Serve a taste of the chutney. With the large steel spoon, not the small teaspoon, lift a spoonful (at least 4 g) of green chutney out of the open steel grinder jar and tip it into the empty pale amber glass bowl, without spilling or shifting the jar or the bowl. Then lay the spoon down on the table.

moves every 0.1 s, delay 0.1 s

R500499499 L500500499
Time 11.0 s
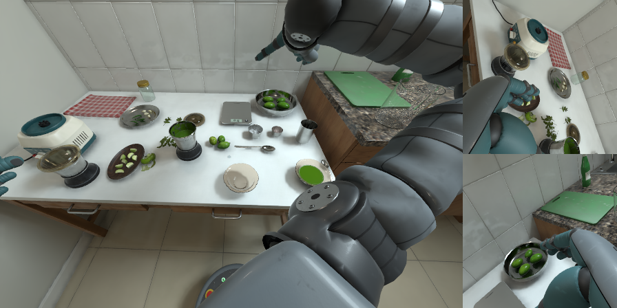C549 R529531359467560573589495545096t515488623i521606624m504606625r487607622l472604602e583520291 L414545279537523590589464473096t515512623i521394624m504394625r487393622l472396602e401572185

R500502499 L500502499
R501509498e500509500 L500508498e500509500
R501517498e500518500 L501517498e500518500
R500522499e500522501 L501523499e501523500
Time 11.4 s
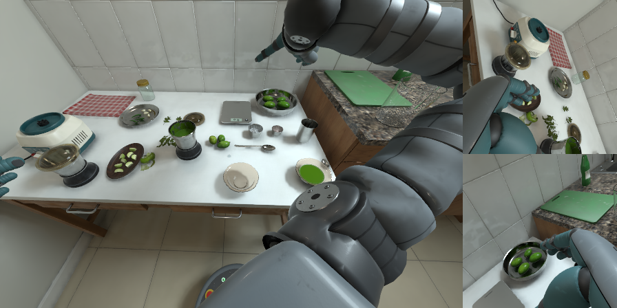C549 R529533359467560573589495545096t515488623i521606624m504606625r487607622l472604602e583521291 L414546279537523590589464473096t515512623i521394624m504394625r487393622l472396602e402572185

R500524499e500522502 L500525499e502523498
R500522498e500521501 L500522499e501521498
R501519498e499519500 L500519498e500520500
R501519499e499519500 L500518498e500520501
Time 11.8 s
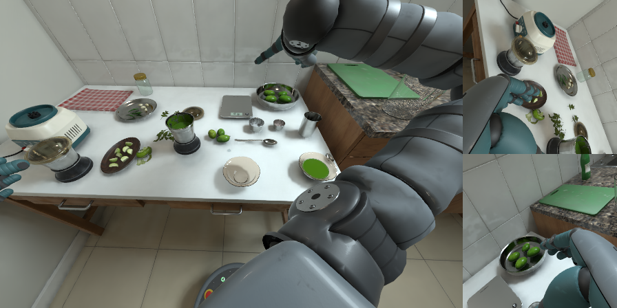C549 R531530360466560572589495545096t515488623i521606624m504606625r487607622l472604602e585517293 L416543280537523590589464473096t515512623i521394624m504394625r487393622l472396602e404569185

R501517499e499519500 L500518499e499519502
R500512499e498516500 L500513499e498516505
R500505498
hold
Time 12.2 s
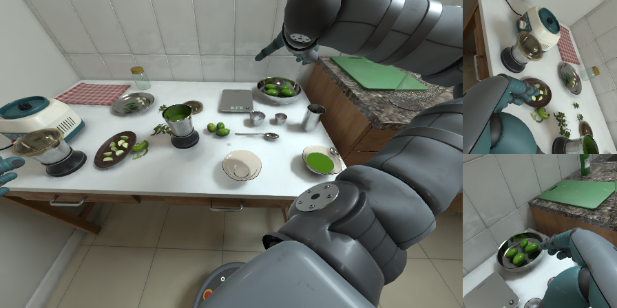C549 R531526363467560573590495544096t515488623i521606624m504606625r487607622l472604602e585515294 L416539284538523590589464472096t515512623i521394624m504394625r487393622l472396602e402566189

hold
R501500499 L501501499
hold
hold
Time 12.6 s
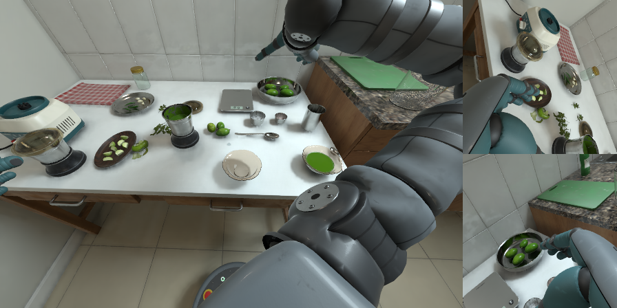C549 R531525363467560573590495544096t515488623i521606624m504606625r487607622l472604602e585515294 L416539283538523590589464472096t515512623i521394624m504394625r487393622l472396602e402566190

Ri499500500m500491500r500498500
Ri497500500m500470494r500475500l501490505
Ri495500500m501448474r501445484l504460505
Ri495500500m502451454r502442458l507438483
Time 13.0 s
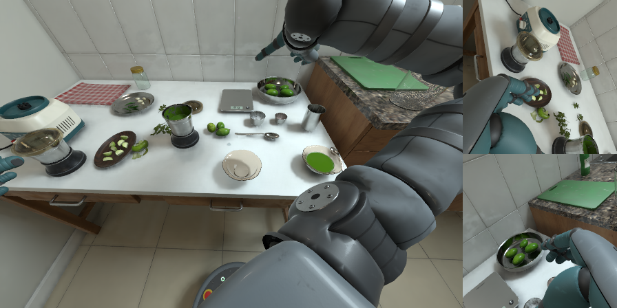C549 R531525363467560573590495544096t515488623i520606624m504592624r487598622l472602604e585515294 L416539284538523590589464472096t515512623i521394624m504394625r487393622l472396602e402566190

Rm502472459r502465448l506450456
Rm501492477r501489468l503479457
Rl500499478
Rm500500498r501500498l500501494
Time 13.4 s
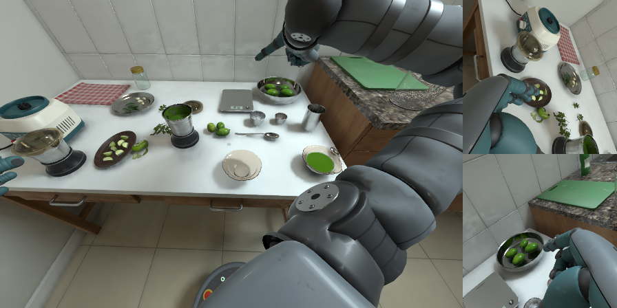C549 R531525363467560573590495544072t515488623i515605624m506544577r490540571l479537568e585515294 L416539284538523590589464472096t515512623i521394624m504394625r487393622l472396602e402566190

Rr501500498
R501501499500500501500t500505502i500489502r500501496l500500497
R501504499499501503500t500511502i500483500
R502508501498503505500t500511501i500485496
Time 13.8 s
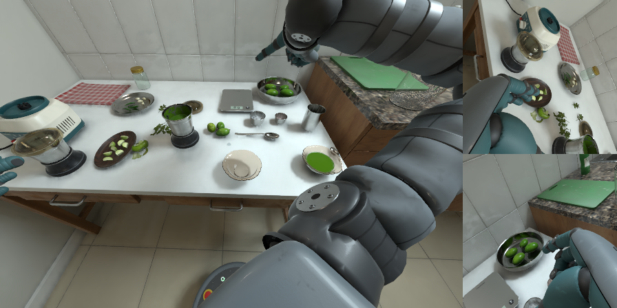C549 R532526363467560573590496544065t515491624i515598625m506544575r490540567l478539561e585515294 L416539284538523590589464472096t515512623i521394624m504394625r487393622l472396602e402566190

R503512503497504508500t500511499i500489488
R504516504495505512500t500509495i501489484
R505520506494507516500t499510489i501490488
R505522508493509518500t500511484i501490495
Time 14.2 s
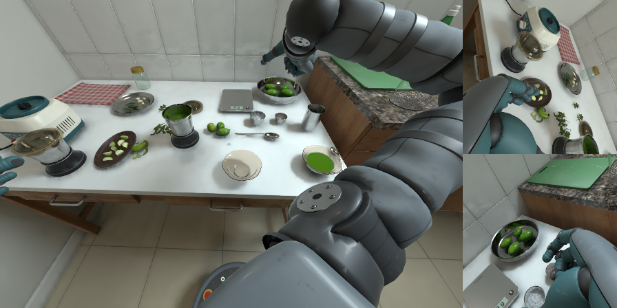C549 R533532365463559572592513538040t516506622i516578610m506544575r490540566l478539560e586519296 L416539284538523590589464472096t515512623i521394624m504394625r487393622l472396602e402566190

R504524509492510520500t501510487i501490499
R502525510491511521500t502511493i501495500
R500524511491512521500t501510498i501495500
R498522511490513520500t501509499i500499500
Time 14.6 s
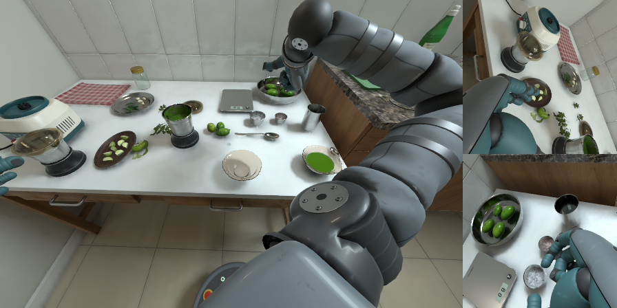C549 R533541369457556571589541522023t516518607i517569608m506544575r490540566l478539560e586526300 L416539284538523590589464472096t515512623i521394624m504394625r487393622l472396602e402566190

R496521511489514519500t500501499i501496498m500500499r500500499l501500499
R494519511489514517500t500496500i500498500e484531525
R493516510489513515500t500501500e476548532
R493516508489513514500m500500501e470547530
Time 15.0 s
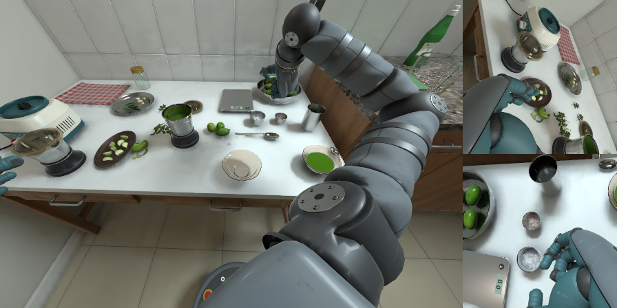C549 R531552375456554571573568493017t517523607i518566607m506544574r490540566l479539559e582535308 L416539283538523590589464472096t515512623i521394624m504394625r487393622l472396602e402566190

R491516508487514513500t500505500e471529523
R489516508486515512500t500504498i501496498m500500499e473511519
R489517507485517510500t501508497i502491496m500500497r500500497l500500498e480498514
R490518505483518508500t500501500i499501500m500500501r500500501l500500501e482492512
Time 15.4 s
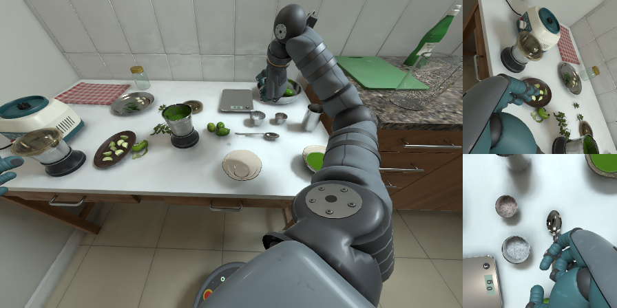C549 R527559379460561568553576463010t517529606i518563607m506544573r490540565l479539559e570549318 L416539283538523590589464472096t515512623i521394624m504394625r487393622l472396602e402566189

R492517504483519507500i499504502m500500502r500500501l500500501e481491512
R492518503483519505500e481491511
R493519501483519503500t500498501e480492510
R495520499483519501500e479492509 Le500500499
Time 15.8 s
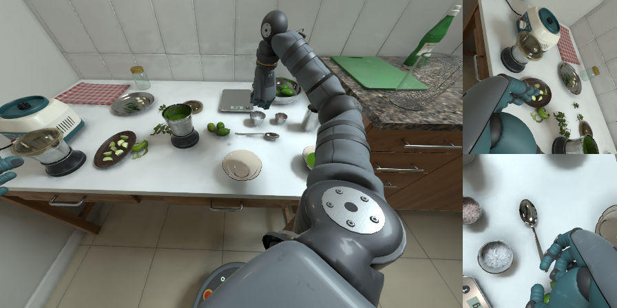C549 R524568381473575560531566431010t517529606i518565608m506543575r490540566l479539560e562545323 L416539283538523590589464472096t515512623i521394624m504394625r487393622l472396602e402566189

R495523497484520499500e478494508 Le499500500
R495525497484520498500e475498508
R495528496485519497500e476499507 Le500499500
R495530495487517497500e477503506
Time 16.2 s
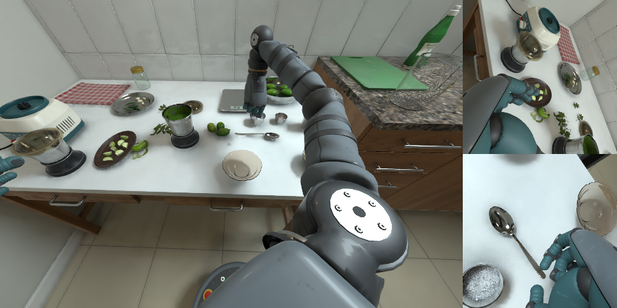C549 R522580380490589544507545411011t517528607i518565608m506544575r490540566l479539560e553543327 L416539283538523590589464472096t515512623i521394624m504394625r487393622l472396602e402566189

R496529495489514498500e478508505
R496528495491512498500e480507504
R497523496494509498500e483506503
R498518496496506498500e486507502
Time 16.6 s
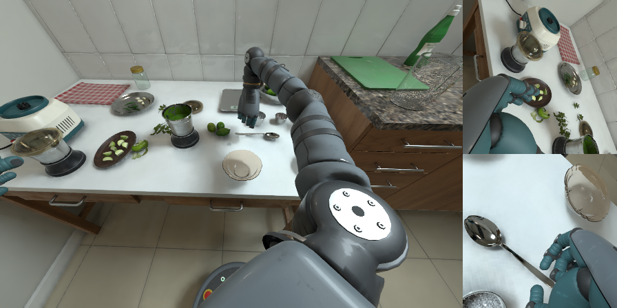C549 R521593378502595530489530405011t517528607i518565608m506544575r490540566l479539560e544545329 L416539283538523590589464472096t515512623i521394624m504394625r487393622l472396602e402565189

R499513497
R500507498
R500503498
hold
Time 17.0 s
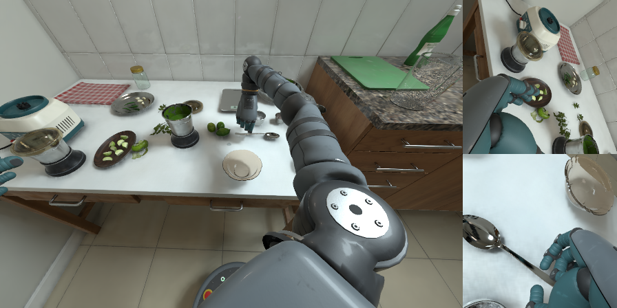C549 R521598378504596528486528405011t517528607i518565608m506544575r490540566l479539560e541547329 L416539283538523590589464472096t515512623i521394624m504394625r487393622l472396602e402565189

hold
hold
hold
hold
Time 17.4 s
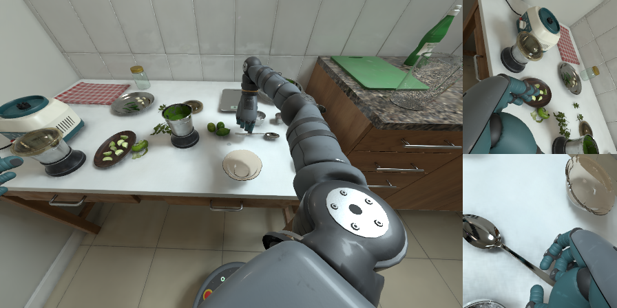C549 R520598378504596528486528405011t517528607i518565608m506544575r490540566l479539560e542547329 L416539283538523590589464472096t515512623i521394624m504394625r487393622l472396602e402565189

R500498496
hold
R501499497499500500500
hold
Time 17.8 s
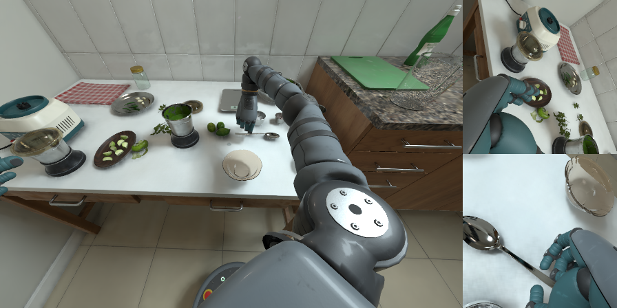C549 R521598377504596528486528405011t517528607i518565608m506544575r490540566l479539560e543547329 L416539283538523590589464472096t515512623i521394624m504394625r487393622l472396602e402565189

hold
R500502497
R500505496
R502509495499501501500
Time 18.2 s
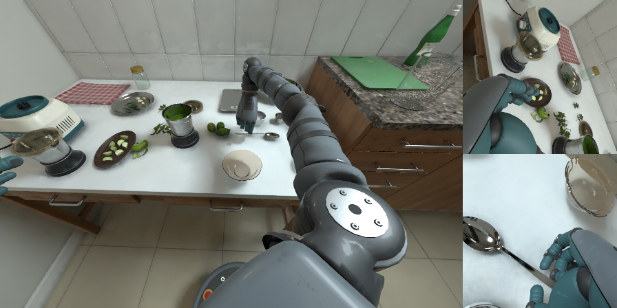C549 R521599377504596527486527405011t517528607i518565608m506544575r490540566l479539560e542547329 L416539283538523590589464472096t515512623i521394624m504394625r487393622l472396602e402565189

R502513495
R502514495499501500500
R501512495
R501508497
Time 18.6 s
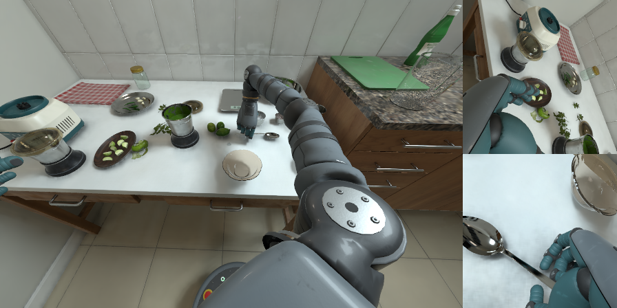C549 R521605375504597525485526405011t517528607i518565608m506544575r490540566l479539560e544550328 L416539283538523590589464472096t515512623i521394624m504394625r487393622l472396602e402565189

R500504498
R500502498
hold
hold
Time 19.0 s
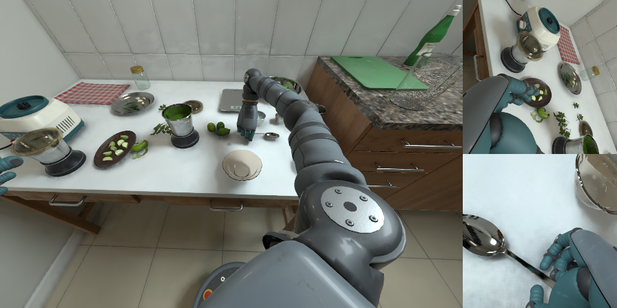C549 R521606375504597525485526405011t517528607i518565608m506544575r490540566l479539560e544551328 L416539283538523590589464472096t515512623i521394624m504394625r487393622l472396602e402565189

R501501499
R501502500500500500500
R502504501i499501500
R502505502500499500500
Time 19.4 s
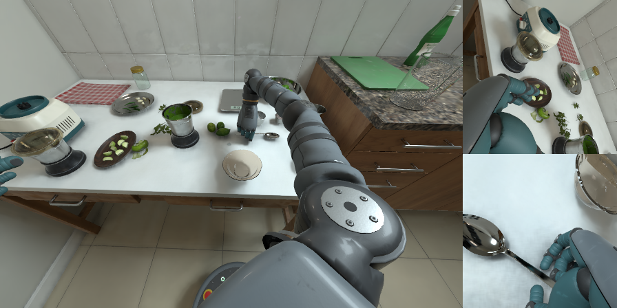C549 R521607375504597525484525404011t517528607i518565607m506544575r490540566l479539560e543551328 L416539283538523590589464472096t515512623i521394624m504394625r487393622l472396602e402565189

R501504503
R502504503
hold
R502505502i499500502
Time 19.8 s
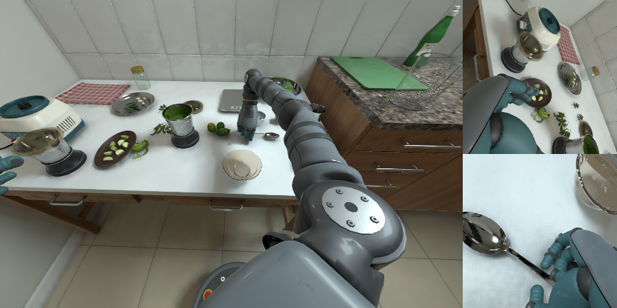C548 R520612378503597524485524404012t517528607i517566607m506544575r490540566l479539560e540556332 L415544286538523590589464472096t515512623i521394624m504394625r487393622l472396602e401570192

Rt500505500i500496501
hold
Ri500496501
Ri500496501
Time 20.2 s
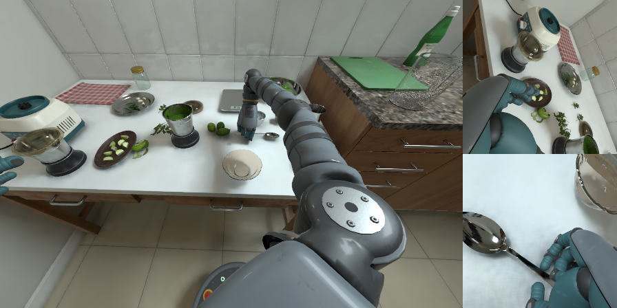C548 R520612378503597523485524404007t517532607i518564607m506543575r490540566l479539560e539556332 L415544286538523590589464472096t515512623i521394624m504394625r487393622l472396602e401571192

hold
Rt500501500i500496501
Rt500502500i500496501
Rt500502500i500495500
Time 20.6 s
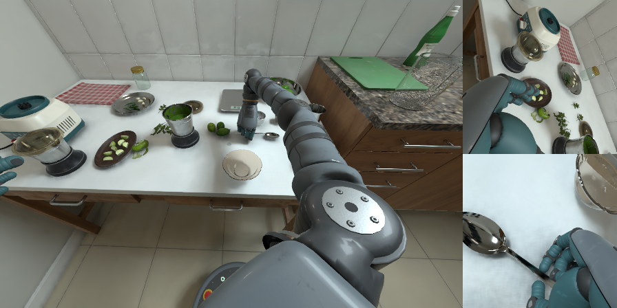C548 R520612378503597523485524404004t517534607i518561608m506543575r490540566l479539560e539556332 L415544286538523590589464472096t515512623i521394624m504394625r487393622l472396602e401571192

Rt500502500i500495500
Rt500502500i500495500
Rt500502500
Rt500503499i500495500
